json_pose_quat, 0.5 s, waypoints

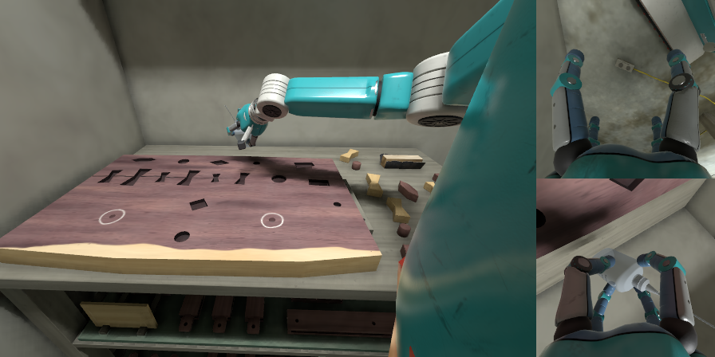R 583 -525 921, 77 -29 -57, 54 -18 82, 38, tips 0 -28 123, 29 0 123, 0 23 123, -29 0 122. L 44 375 464, 0 0 -100, 0 -100 0, 126, tips 0 73 123, 73 0 123, 0 -73 123, -73 0 123. Base. Head -52 30. Camera 131 -71 1127, 53 -68 -50, -79 -61 0
{"right": {"position": [0.583, -0.525, 0.921], "rotation": [0.383, 0.723, 0.512, 0.262], "gripper": 0.038, "thumb": [0.000, -0.028, 0.123], "index": [0.029, 0.000, 0.123], "middle": [0.000, 0.023, 0.123], "ring": [-0.029, 0.000, 0.122]}, "left": {"position": [0.044, 0.375, 0.464], "rotation": [0.001, 1.000, -0.001, 0.000], "gripper": 0.126, "thumb": [0.000, 0.073, 0.123], "index": [0.073, 0.000, 0.123], "middle": [0.000, -0.073, 0.123], "ring": [-0.073, 0.000, 0.123]}, "base": [0.000, 0.000, 0.000], "head": [-0.909, 0.527]}

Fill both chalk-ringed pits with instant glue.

{"right": {"position": [0.550, -0.575, 0.918], "rotation": [0.333, 0.825, 0.362, 0.279], "gripper": 0.023, "thumb": [0.000, -0.023, 0.121], "index": [0.022, 0.001, 0.121], "middle": [-0.001, 0.017, 0.120], "ring": [-0.022, 0.001, 0.120]}}
